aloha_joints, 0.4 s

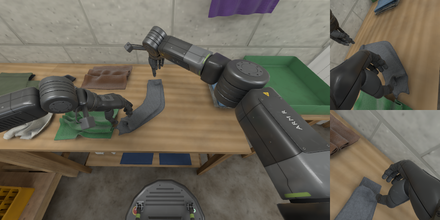R joints 96 -3 -86 48 -123 67 -128, 689 58 874, 0 0 -100, 100 6 0, 41, tips 15 19 125, 21 75 125, 4 74 125, -13 74 121, -27 77 109. L joints 86 68 -80 131 76 -56 16, 406 174 857, 0 0 -100, -65 76 0, 41, tips 15 -19 124, 21 -75 125, 4 -75 125, -12 -74 122, -28 -77 109. Torso joints 198. Base. Head 0 46. Camera 143 2 1272, 59 0 -81, 0 -100 0
[1.495, 1.187, -1.393, 2.285, 1.319, -0.980, 0.280, 0.42, 0.015, -0.019, 0.124, 0.021, -0.075, 0.125, 0.004, -0.075, 0.125, -0.012, -0.074, 0.122, -0.028, -0.077, 0.109, 1.678, -0.050, -1.492, 0.835, -2.146, 1.177, -2.229, 0.42, 0.015, 0.019, 0.125, 0.021, 0.075, 0.125, 0.004, 0.074, 0.125, -0.013, 0.074, 0.121, -0.027, 0.077, 0.109, 0.198, 0.000, 0.000, 0.000, 0.001, 0.799]

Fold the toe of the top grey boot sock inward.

[1.505, 1.188, -1.384, 2.287, 1.337, -0.993, 0.279, 0.42, 0.015, -0.019, 0.124, 0.021, -0.075, 0.125, 0.004, -0.074, 0.125, -0.012, -0.075, 0.121, -0.028, -0.077, 0.109, 1.690, -0.049, -1.486, 0.835, -2.137, 1.188, -2.238, 0.42, 0.015, 0.019, 0.125, 0.021, 0.076, 0.125, 0.004, 0.074, 0.125, -0.013, 0.075, 0.121, -0.027, 0.077, 0.109, 0.198, 0.000, 0.000, 0.000, -0.002, 0.798]
